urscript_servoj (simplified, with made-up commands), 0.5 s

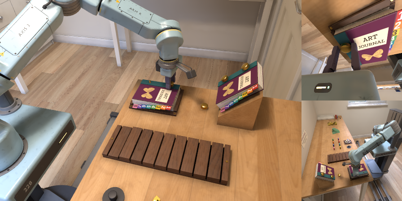R joints -74 61 -54 87 -106 -72 37, 479 410 56, 0 1 -100, -18 -98 -1, 31. Torso joints 495. Base. Camera 653 -278 611, -26 70 -66, 95 29 -6
servoj([-1.2906, 1.0584, -0.9361, 1.5110, -1.8561, -1.2496, 0.6451])
rq_move(144)
set_torso([0.495])
set_base([0.000, 0.000, 0.0000])

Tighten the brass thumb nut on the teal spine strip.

servoj([-1.2274, 1.0382, -0.8520, 1.4557, -1.9433, -1.2163, -0.3413])
set_base([0.000, 0.000, -0.0001])
